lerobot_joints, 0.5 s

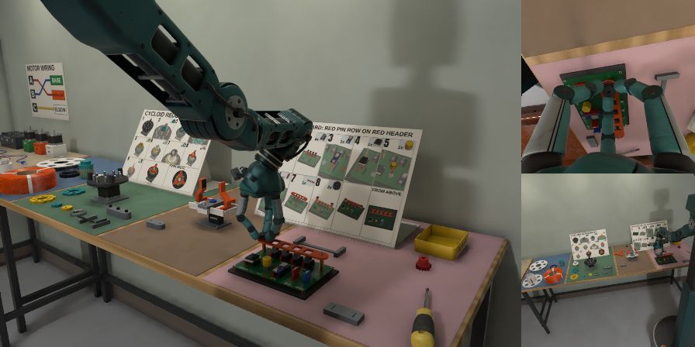R joints -8 45 41 29 -113 48, 540 114 63, 0 0 -100, 82 -58 1, 19, tips 0 -17 152, 17 10 152, -15 9 152. Torso joints 737. Base. Camera -104 -471 414, 72 66 -24, 67 -74 -2
{"j1.pos": -8.2, "j2.pos": 44.6, "j3.pos": 40.5, "j4.pos": 28.5, "j5.pos": -113.4, "j6.pos": 48.1, "grip.pos": 13, "thumb_x.pos": 0.0, "thumb_y.pos": -17.0, "thumb_z.pos": 152.2, "index_x.pos": 16.7, "index_y.pos": 9.7, "index_z.pos": 152.0, "middle_x.pos": -15.1, "middle_y.pos": 8.7, "middle_z.pos": 152.0, "t1.pos": 737.1, "forward.pos": 0.0, "left.pos": 0.0, "turn_left.pos": 0.0}

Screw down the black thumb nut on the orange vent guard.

{"j1.pos": -6.6, "j2.pos": 39.5, "j3.pos": 50.6, "j4.pos": 35.8, "j5.pos": -108.8, "j6.pos": 66.2, "grip.pos": 1, "thumb_x.pos": 0.0, "thumb_y.pos": -10.3, "thumb_z.pos": 148.7, "index_x.pos": 6.4, "index_y.pos": 3.7, "index_z.pos": 147.2, "middle_x.pos": -4.1, "middle_y.pos": 2.5, "middle_z.pos": 146.3, "t1.pos": 737.1, "forward.pos": 0.2, "left.pos": 0.0, "turn_left.pos": 0.0}
